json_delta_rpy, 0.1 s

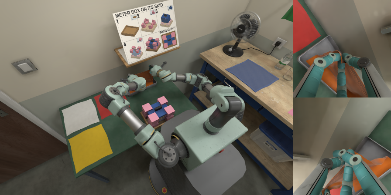R 691 -88 217, 93 0 -38, -38 1 -93, 17, tips 0 12 140, 1 -15 142, 22 6 134. L 693 106 185, 84 0 -54, 54 0 84, 1, tips 0 7 148, 7 -6 148, -7 -6 148. Base. Camera -51 368 993, 51 -29 -81, -50 -87 0

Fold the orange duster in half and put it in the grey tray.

{"right": {"position": {"x": 1.6, "y": -0.2, "z": -1.3}, "rotation": {"roll": -0.2, "pitch": 0.3, "yaw": 0.1}, "grip": 0.30}, "left": {"position": {"x": 1.5, "y": 0.0, "z": -1.6}, "rotation": {"roll": 0.0, "pitch": 0.3, "yaw": 0.0}, "grip": 0.00}}
